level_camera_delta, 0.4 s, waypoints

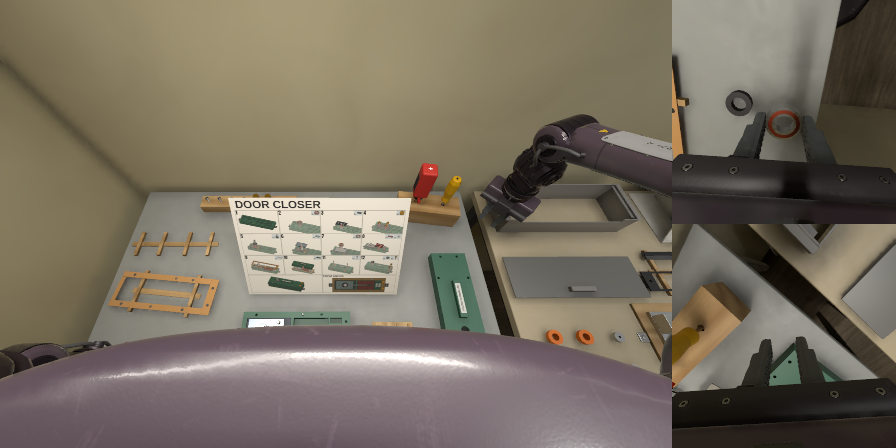R 418 626 376, 0 100 0, 71 1 -71, 26. L -404 703 7, 0 100 0, 0 0 -100, 39. Base. Head 0 60. Camera 770, 0 87 50, 100 0 0

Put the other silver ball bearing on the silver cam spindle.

R500500501500500500500 L626452555500500500490 B500500500 E500500
